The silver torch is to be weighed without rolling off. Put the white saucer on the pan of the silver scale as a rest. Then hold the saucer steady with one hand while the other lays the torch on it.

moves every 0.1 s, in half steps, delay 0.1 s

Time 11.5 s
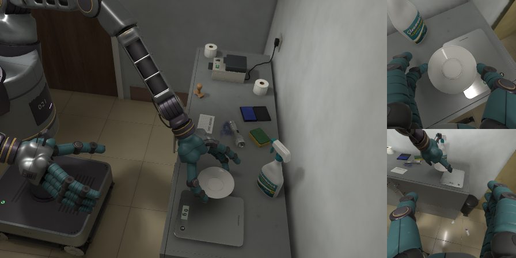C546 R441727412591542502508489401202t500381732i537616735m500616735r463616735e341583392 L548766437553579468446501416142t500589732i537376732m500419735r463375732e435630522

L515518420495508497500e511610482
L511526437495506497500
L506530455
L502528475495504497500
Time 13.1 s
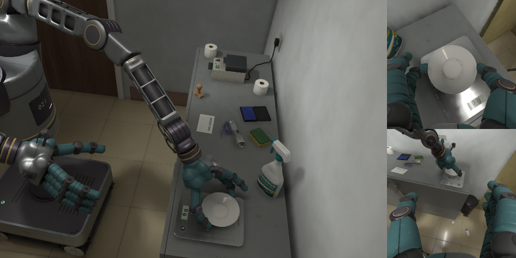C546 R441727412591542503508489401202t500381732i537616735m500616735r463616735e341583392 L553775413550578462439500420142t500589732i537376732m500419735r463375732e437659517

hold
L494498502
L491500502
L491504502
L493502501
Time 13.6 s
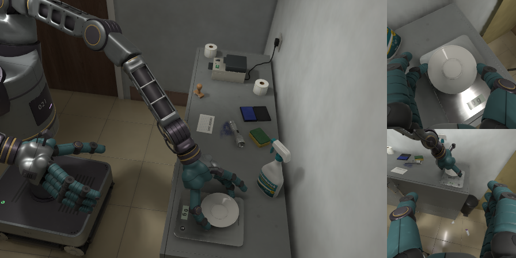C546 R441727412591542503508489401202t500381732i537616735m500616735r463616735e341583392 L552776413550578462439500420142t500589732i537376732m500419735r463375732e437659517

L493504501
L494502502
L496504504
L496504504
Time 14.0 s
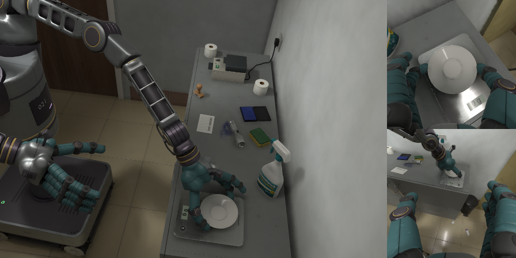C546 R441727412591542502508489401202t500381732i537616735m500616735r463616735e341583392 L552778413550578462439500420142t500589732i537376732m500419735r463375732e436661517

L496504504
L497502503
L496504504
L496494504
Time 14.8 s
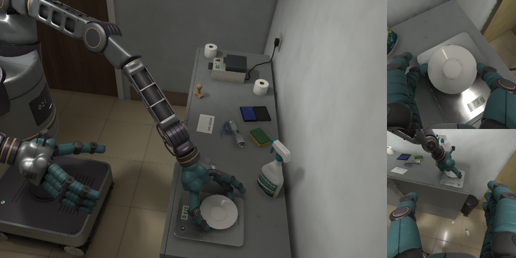C546 R441727412591542503508489401202t500381732i537616735m500616735r463616735e341583392 L551780413550578462439500420142t500589732i537376732m500419735r463375732e437662517

hold
Lt500488500m500515500
Lt500496500m500506500
Lt500501500m500499500
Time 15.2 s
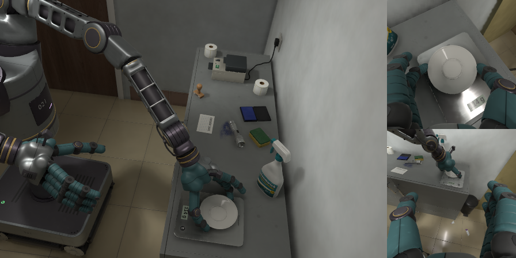C546 R441727412591542502508489401202t500381732i537616735m500616735r463616735e341583392 L551780413550578462439500420142t500589732i537376732m500419735r463375732e436662517

Lt500502500
Lt500502500m500499500
Lt500502501m500499500
Lt500507501i500495498m500494500r500495498
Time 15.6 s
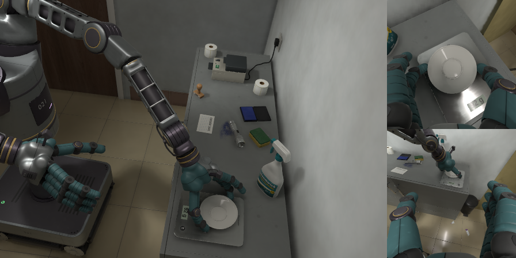C546 R441727412591542503508489401202t500381732i537616735m500616735r463616735e341583392 L551780413550578462439500420147t500591732i537376732m500416735r463375732e436662517

Lt500513501i500479489m500486500r500480490
Lt500512500i500478488m500486500r500478488
Lt500507499i500475484m500492499r500478487
Lt500502499i500480485m500498500r500480485
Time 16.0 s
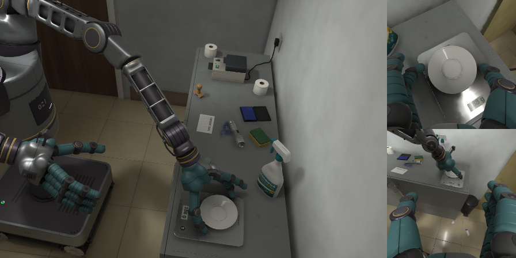C546 R441727412591542502508489401202t500381732i537616735m500616735r463616735e341583392 L551779413550578462439500420173t500604733i537356722m500403735r463356722e436662516

L497496503t500499499i500485488r500485488
Lt500498500i500491493r500490492
Lt500496500i500495496r500495496
Lr500498498
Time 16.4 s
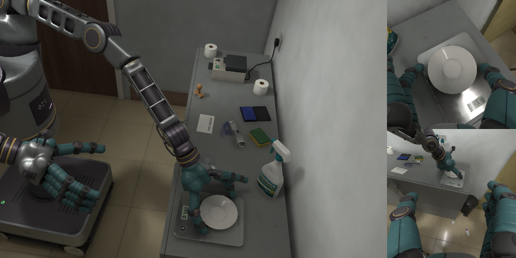C546 R441727412591542502508489401202t500381732i537616735m500616735r463616735e341583392 L552780413550578462439500420173t500603732i537336707m500402735r463337708e436662516

hold
Li500498498
Lr500499499
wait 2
R513500502505502503500t500505500i500495500m500495500r500495500 L496474504t500496500i500498498m500504500
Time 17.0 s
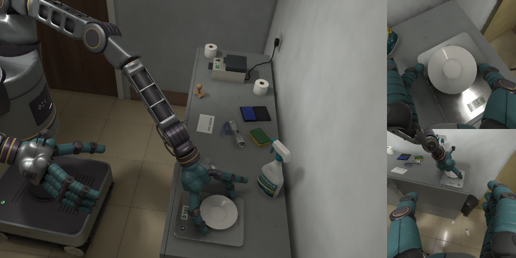C546 R441727412591542503508489401202t500381732i537616735m500616735r463616735e341583392 L552780413550578462439500420170t500600732i537338709m500402735r463336707e436662516

R528504499511506506500t500510500i500490500m500490500r500490500 L495452507t500490500m500510500
R548510497515510511500t500511500i500489500m500489500r500489500 L499436523500502500500t500489500m500511500
R558514496519514515500t500509499i500489499m500489499r500489499 L499440544500504500500m500511500
R568514496523514517500t500507499i500489499m500489499r500489499 L504446574501508501500t500494500m500511500
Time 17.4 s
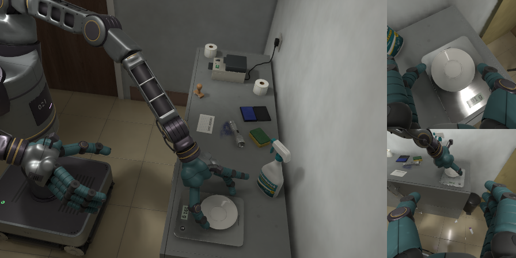C546 R447729411589545502504497400188t500390732i537606735m500606735r463606735e344582394 L551772414551577462439500420154t500593732i537340710m500411735r463336707e438653519

R568514493523516517500t500506500i500489500m500489500r500489500 L506456597503512500500t500495500i500496496m500511500
R568516493523516517500t500507500i500488500m500488500r500488500e531504508 L512466607503514500500t500494500m500511500e538458600
R568516493522516518500t500508500i500487500m500487500r500487500e531508505 L513474608503514503500t500492500m500511500e539480610
R567516491524516518500t500508500i500488500m500488500r500488500 L519482609503514503500t500491500m500512500
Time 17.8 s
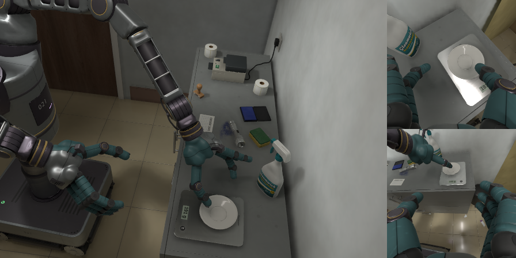C546 R462734409583555503493515401166t500398732i537592735m500592735r463592735e350582396 L553764432549577459434503425135t500587732i537340710m500424735r463336707e443636534

R568514493523516517500t500509499i500488500m500488500r500488500 L523486610503514500500t500491500m500512500
R567516491523516517500t500509499i500487500m500487500r500487500 L526492611503514500500t500491500m500512500
R567516491523516517500t500510500i500488500m500488500r500488500e535532491 L526494611501514501500t500491500m500512500
R569516490523516517500t500511500i500488500m500488500r500488500 L529496611501514501500t500491500m500512500e527556623
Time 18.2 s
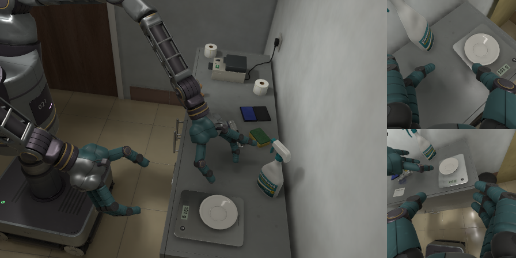C546 R477739407576565505479532408139t500409732i537576734m500576734r463576734e356585396 L558761454546577457427505432111t500577732i537340711m500438735r463336707e449634557

R569516490523516517500t500512500i500488500m500488500r500488500e543542488 L530500609501514501500t500491500m500512500e519562614
R570518491525516516500t500512500i500488500m500488500r500488500e546548486 L533500607501514501500t500489500m500512500e514570606
R570522491523516514500t500512500i500488500m500488500r500488500e540564475 L535504608501514501500t500489500m500506500e507574598
R571524490522516515500t500511500i500488500m500488500r500488500e536580468 L535504608500514500500t500488500m500505500
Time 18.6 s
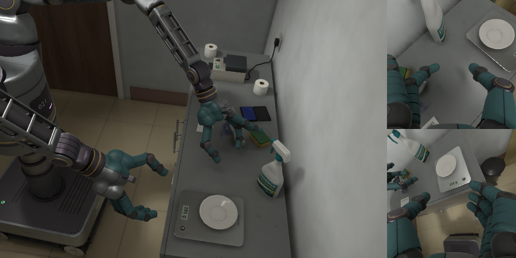C546 R492744405567573510464545418112t500421732i537562734m500562734r463562734e362594392 L565761477542578454421507440085t500566732i537340711m500453735r463336707e452642581

R571524490523516514500t500511500i500488500m500488500r500488500 L535504608501512499500t500488500
R576524492525516513500t500512500i500488500m500488500r500488500 L537506608501512499500t500488500
R576530489523516514500t500512500i500488500m500488500r500488500 L538510606500512500500t500499499m500502499
R578534492523516514500t500512500i500488500m500488500r500488500e555616483 L537516608500510500500t500495498i500497498m500510497r500503503
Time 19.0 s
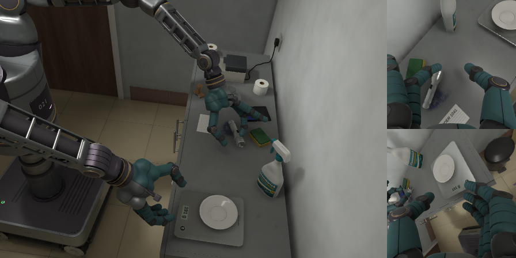C546 R507751403559579517448553433084t500434732i537547734m500547734r463547734e368612384 L573763499538579452415509448067t500553732i537340711m500458735r463336707e452653598

R581538495523516511500t500512500i500488500m500488500r500488500e559624491 L535522603501510499500t500497500i500495496m500501500r500499500
R581546492521516511500t500512500i500488500m500488500r500488500e566622508 L527530585501508499500t500495500m500498501
R578552495518516508500t500512500i500488500m500488500r500488500 L518536562501504499500t500496501r500499499
R564554500514514506500t500512500i500495500m500495500r500495500e564610526 L509538535t500498500i500500499m500502500
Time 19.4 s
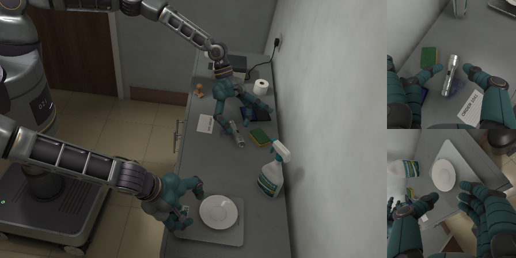C546 R522758402552582526437556447059t500447732i537534735m500534735r463534735e380637383 L580766517534580450411510455059t500549732i537337708m500462734r463336707e451667604

R547550504507510502500t500512500i500496500m500496500r500496500e548592524 L503528516t500493498i500505504m500512497r500504503
R528538505501506499500t500512500i500498500m500498500r500498500e530558522 L497514505t500498500i500499499m500499500r500497497
R515526505t500512500 Lr500494495
R505510503t500501500 L496496501r500494494
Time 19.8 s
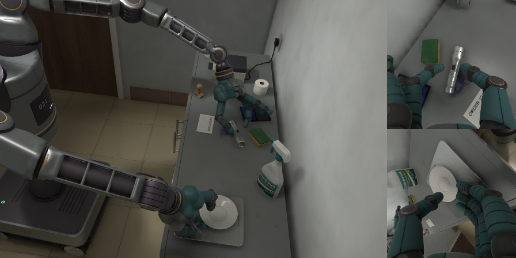C546 R535771402548582531429557458035t500462732i537525735m500525735r463525735e391655387 L582774524534579449411510456050t500543731i537339709m500466733r463343713e450673603

Rt500502499i500498500m500498500r500498500 Lr500496496
Rt500504500i500499500m500499500r500499500
hold
Ri500501500m500501500r500501500
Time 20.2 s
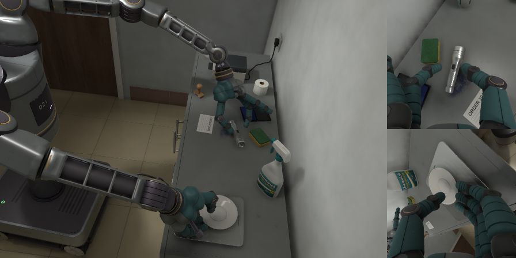C546 R536773402549582530430557458029t500467732i537524735m500524734r463524734e391656388 L582774524534580450411511456058t500545732i537336707m500459734r463337707e450673603

Rt500501500i500500499m500500499r500500499 L497496503
R497494503t500502500i500501500m500501500r500501500
R494492502 L497496500
hold
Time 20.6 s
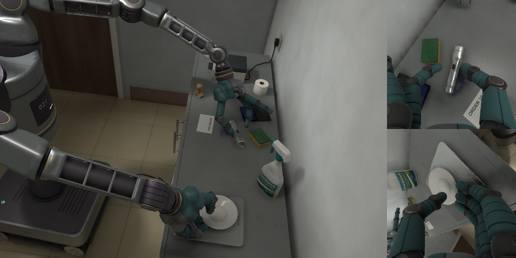C546 R536772402549582529430557458024t500472732i537524734m500524734r463524734e391656388 L582774524534580450411511456058t500545732i537336707m500459734r463336707e450673603

hold
hold
L496498501t500496500m500504500
L494502502500502500500t500495500
L493504504500504500500t500499500m500502500
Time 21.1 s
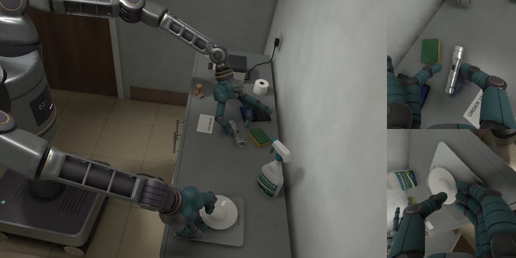C546 R536772402549582529430557458023t500473732i537524734m500524734r463524734e391656387 L582775524534580450411511456056t500544732i537336707m500459734r463336707e450673602

L493506504499504499500t500493498i500505504m500510497r500505504
L493508504t500499500i500499500m500501500r500499500
R500498500 L493508504500502500500t500494499i500503503m500507498r500503503
R501502499 L493506501500504500500t500501501i500497498m500496502r500498498
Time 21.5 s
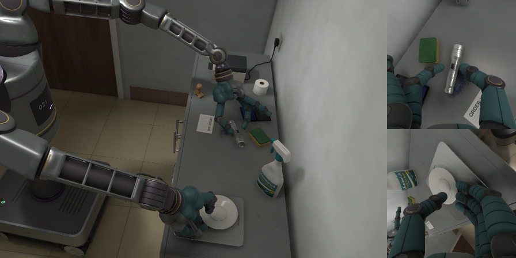C546 R536772402549582529430557458023t500473732i537524734m500524734r463524734e391656388 L581776524533579449410511458045t500539731i537338708m500466733r463338708e450675603

R500506497 L493506501r500499499
R500506497 L494506502500502500500
R500504497 L494506502
R500504500 L496506501
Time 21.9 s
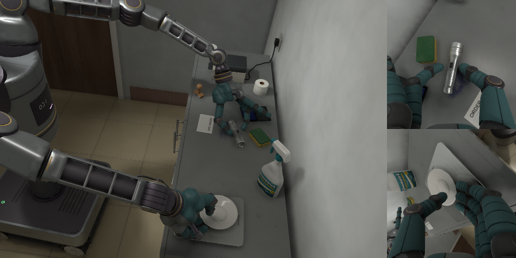C546 R536774401549582530430557458023t500473732i537524734m500524734r463524734e391658388 L581779524532579448409511460047t500539732i537336706m500464735r463337707e450677602

R499504501 L496508501
R499504501 L499506501
R499504501 L497506503
R497506503 L496506501
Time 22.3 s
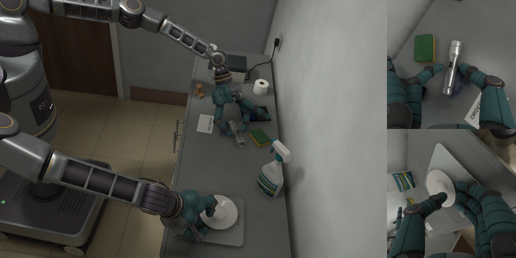C546 R537776400549582530430557458023t500473732i537524734m500524734r463524734e392659388 L581781524532579448409510460048t500539732i537335706m500463735r463336707e450679600

R497504503 L496508501
R499494501 L496496501
hold
hold
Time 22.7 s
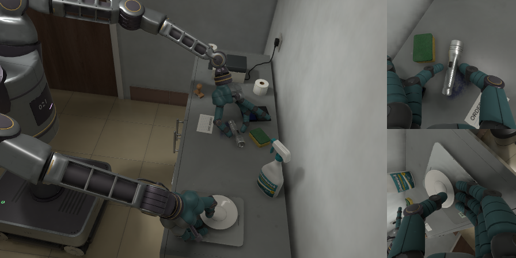C546 R537777401549582530430557458023t500473732i537524734m500524734r463524734e392661388 L580782524531579448409510460047t500539732i537335706m500463735r463336707e450680600

R497494503
hold
hold
hold
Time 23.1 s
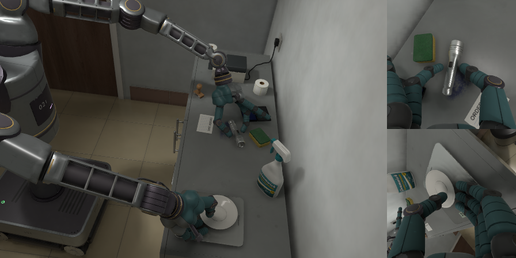C546 R537777401549582529430557458023t500473732i537524734m500524734r463524734e392660388 L581782524532580448409510460047t500539732i537335706m500463735r463336707e450680600

R497500503
R496504501 Lt500502501
R496508501
R497506500
R499494501 Lt500501500
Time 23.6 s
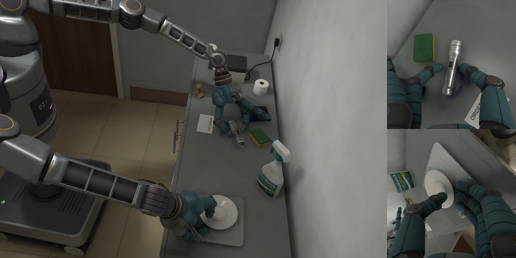C546 R536778401549582529430557458023t500473732i537523734m500524734r463524734e392661388 L581782524532580448409510460048t500539732i537335706m500463735r463336707e450680600

Ri500502501
hold
hold
R497496503 L496496501
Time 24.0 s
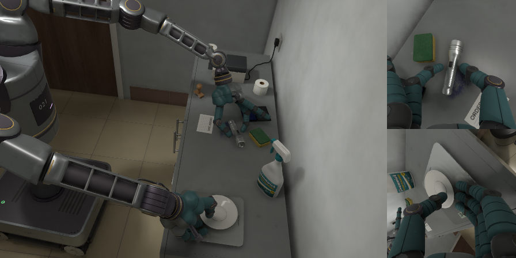C546 R537778400549582529430557458023t500473732i537524734m500524734r463524734e392661388 L580782524531580448409510460048t500540732i537335706m500463735r463336707e450680600

hold
Rt500505500i500495500m500496500r500496500 Lt500495500m500506500
R499498501
R499500501t500505500i500495500m500495500r500495500 Lt500495500m500506500
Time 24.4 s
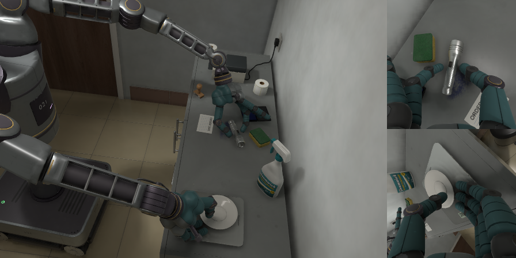C546 R536778401549582529430557458022t500473732i537523735m500524734r463524734e392661388 L580782524532580448409510460047t500539732i537335706m500464735r463336707e450680600

R499502501t500505500i500495500m500495500r500495500 L499496501t500495500m500506500
R499500501t500505500i500495500m500496500r500495500 Lt500495500m500506500
R499502501t500505500i500495500m500496500r500496500 L496498501t500495500m500506500
Rt500505500i500495500m500496500r500496500 L496498501t500495500m500506500
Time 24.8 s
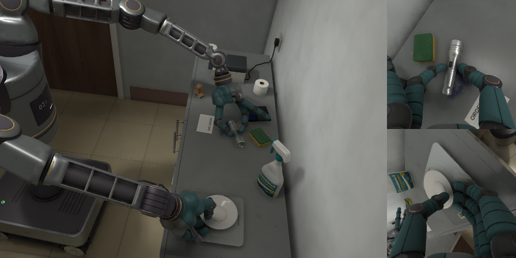C546 R536779400549582529430557458009t500480732i537516734m500517734r463517734e392662388 L581782524532580448409510460032t500533732i537335706m500472735r463336707e450680600

Rt500505500i500495500m500496500r500496500 Lt500495500m500506500
Rt500505500i500495500m500496500r500496500 Lt500496499i500501501m500507498r500501501
Rt500501500m500501500r500496500 Lt500488495i500505504m500519491r500508506
Rt500501499i500500499m500500499r500501500 Lt500479491i500510508m500532485r500510508
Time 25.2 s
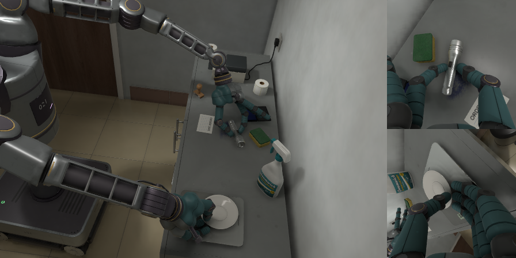C546 R537779400549582529430557458000t500485732i537510735m500513734r463512734e392662389 L580782524532580448409510460026t500530732i537336707m500476736r463336707e450680600

Rt500504498i500500499m500498499r500500499 Lt500477491i500510508m500534484r500510508
Lt500477491i500510508r500510507
R497496503 L497492503i500510507r500510507
L496488501i500511507r500511507
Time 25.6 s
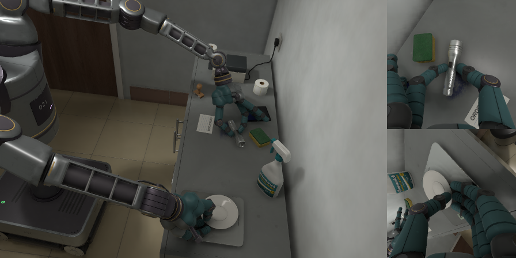C546 R537779400549582529430557458000t500486732i537509734m500514734r463511733e392662389 L580782524532580448409510460023t500529731i537347716m500478734r463348716e450680600

Rt500504498i500499500m500497499 L496476498t500479492i500511507m500531486r500511507
L495462497t500478492i500511507m500532486r500511506
L488450489t500477491i500511506m500534485r500511506
L475442472500498500500i500511506r500510505
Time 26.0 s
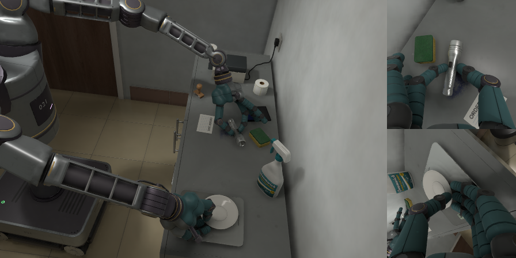C546 R537779400549582529430557458000t500486731i537509734m500513734r463511733e392662388 L580779524532580448409511460023t500529731i537361725m500478734r463362725e450677602

L461444447i500509504r500508504
L449450425501498501500i500508504r500507504
L444462410501498501500e507444478
L446470400501498501500e510448457
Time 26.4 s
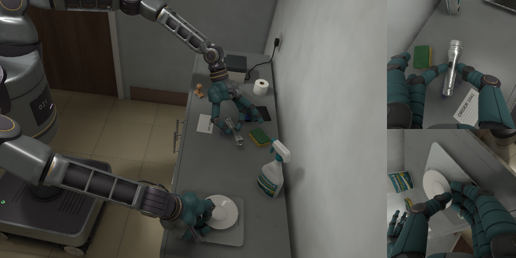C546 R536779400549582530430557458000t500486731i537508734m500514734r463511733e392662388 L573769514533580450410511458023t500529731i537373731m500478734r463373730e450664608

R499496501 L451480399500498503500e512462441
R499496501 L457480397500498503500e510468433
Rt500503499 L459488397501498501500e509478425
L462488394
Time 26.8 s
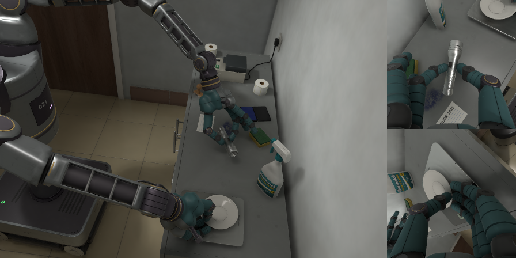C546 R537779400549582530430557458000t500487731i537508734m500513734r463511733e392662389 L563766492534581452411511455023t500529731i537375732m500478734r463375732e452651598

L465488394501498501500
L470490393
R498496504 L473490391500498500500
L477492392501498499500e498504395
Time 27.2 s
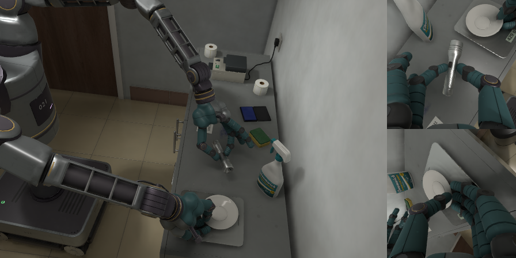C546 R536779400549582529430558458000t500486731i537508734m500513734r463511733e392662388 L556764469534581453412510454023t500529731i537375732m500478734r463375732e453647581

L478492391501498499500
L481492391501498499500
R497496503m500496499 L484496397
L489498403499498499500
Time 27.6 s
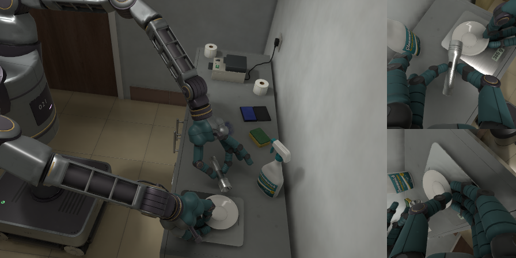C546 R537779400549582529430558458000t500487731i537508734m500513734r463511733e392662388 L552764445534583455412510453023t500529731i537375732m500478734r463375732e452648560

L491504414
Rr500499500 L493512429500498497500
L496518450
L497522473
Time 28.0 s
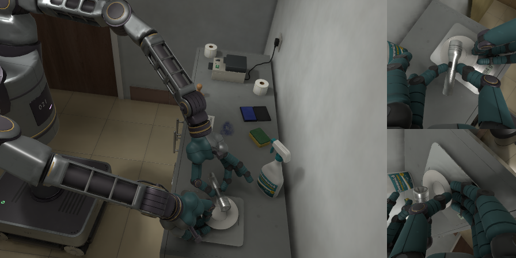C546 R536779400549582529430557458000t500486731i537508734m500513734r463511733e392661388 L550766426533583456413509452023t500529731i537375732m500478734r463375732e448657542

L499516493
hold
R500496503 L500496506
hold
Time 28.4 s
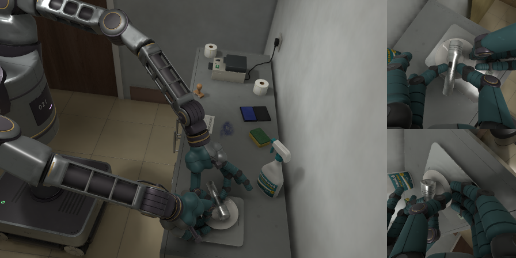C546 R536779400549582529430557458000t500486731i537508734m500513734r463510733e392661388 L550771422534583456413510452023t500529731i537375732m500478734r463375732e446662537

hold
R497496503
hold
L498492507
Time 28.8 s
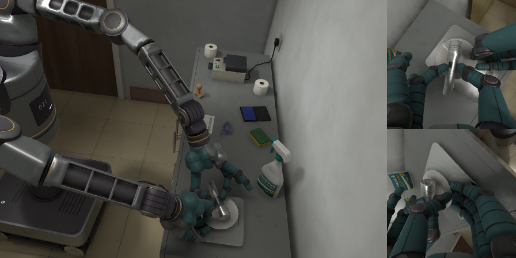C546 R536779400549582530430557458000t500486731i537508734m500513734r463510733e392662388 L550771422535583456413510452023t500529731i537375732m500478734r463375732e446662537

hold
hold
hold
Rm500496498
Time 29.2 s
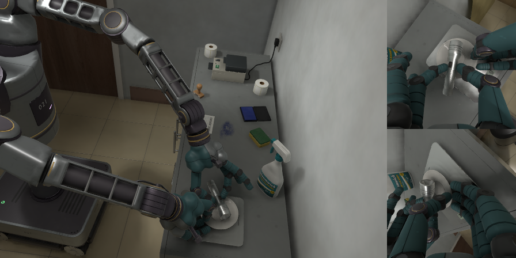C546 R536779400549582529430557458000t500486731i537508734m500513734r463510733e392662388 L550771422535583455413510452023t500529731i537375732m500478734r463375732e447661538

L494496502
L493500501
L494502500
L494502500
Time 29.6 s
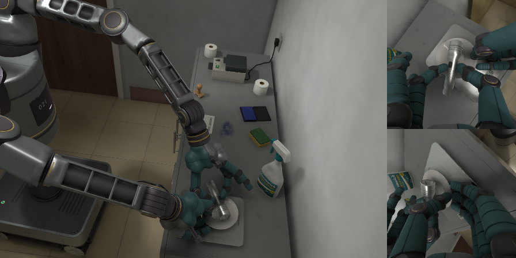C546 R536779400549582530430557458000t500486731i537508734m500513734r463510733e392662388 L550771422534583456413510452023t500529731i537375732m500478734r463375732e446662538

L494502500
L493502501
L494502502
L496502504
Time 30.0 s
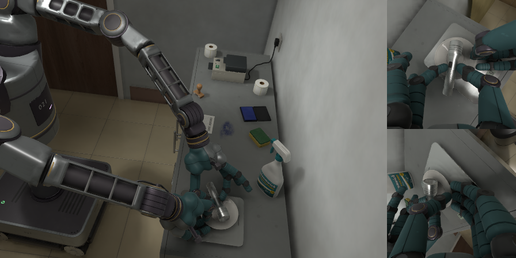C546 R536779400549582529430557458000t500486731i537508734m500513734r463510733e392662388 L550773422534583456413510452023t500529731i537375732m500478734r463375732e446663537

L497504503
L497504503
L494502502
L496494504
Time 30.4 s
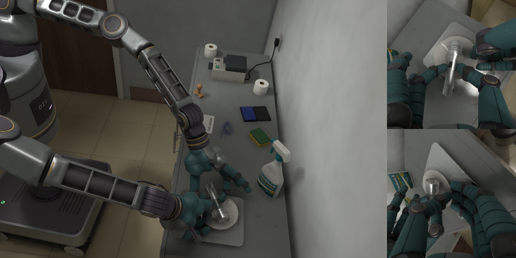C546 R536779400549582529430557458000t500486731i537508734m500513734r463510733e392662388 L550775421534583455413510452023t500529731i537375732m500478734r463375732e446664536

hold
hold
hold
hold
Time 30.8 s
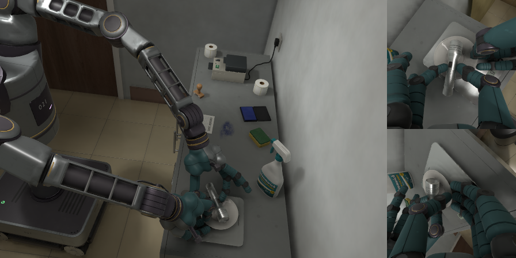C546 R536779400549582529430557458000t500486731i537508734m500513734r463510733e392662388 L550775422535583456413510452023t500529731i537375732m500478734r463375732e446664537

hold
L497496503t500483494m500524491
Lt500495499m500507498
Rt500502499 Lt500501500m500499500
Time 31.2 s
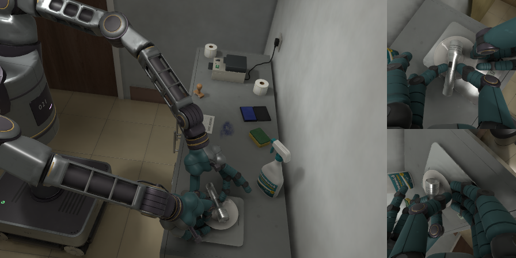C546 R536779400549582529430557458000t500486731i537508734m500513734r463510733e392662388 L550775422535583456413510452023t500529731i537375732m500478734r463375732e446664536

Rm500495498 Lt500501500
Lt500502500m500499500
Lt500502500m500498500
Lt500507500i500491495m500492500r500491496
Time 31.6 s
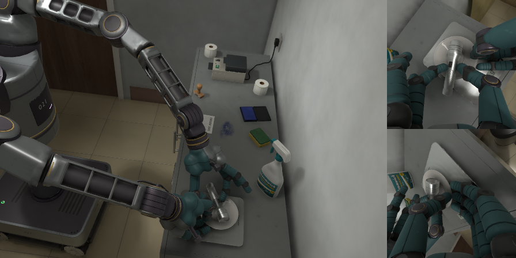C546 R536779400549582529430557458000t500486731i537508734m500513734r463510733e392662388 L550774422535583455413510452027t500531732i537375732m500476734r463375732e446664537

Lt500509500i500478488m500489500r500478488
Lt500506500i500470482m500492500r500478487
Lt500501500i500475484m500497500r500479486
Li500483487r500482487
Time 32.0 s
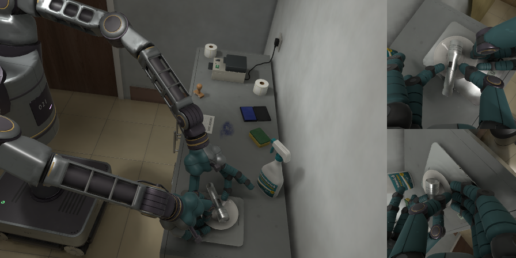C546 R536779400549582529430557458000t500486731i537508734m500513734r463510733e392662388 L550775422535583455413510452045t500539732i537355721m500466735r463357722e446665537

Li500491492r500486489
Li500496496r500491493
Li500494494r500495496
Li500496496
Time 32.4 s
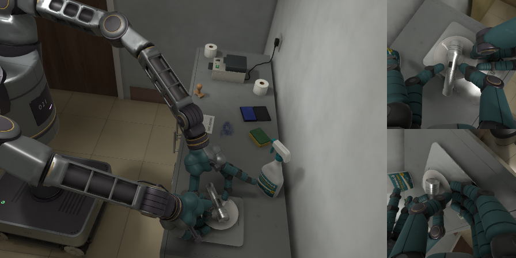C546 R536779400549582529430557458000t500486731i537508734m500513734r463510733e392662388 L550775422535583455413510452044t500538732i537342712m500465735r463340710e446664537

hold
hold
L496494501i500496496
L494494500i500496496
